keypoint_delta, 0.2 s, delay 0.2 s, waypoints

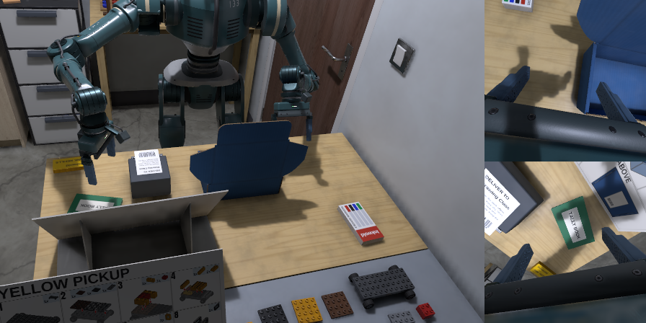R -297 760 797, 2 100 -1, -16 -1 -99, 110. L 262 780 1030, 14 82 -55, -97 1 -22, 106. Base. Camera 926, 8 66 75, 99 -12 0

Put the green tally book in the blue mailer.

R463570477478498508510502504 L501501499499499501499501500 B500500500
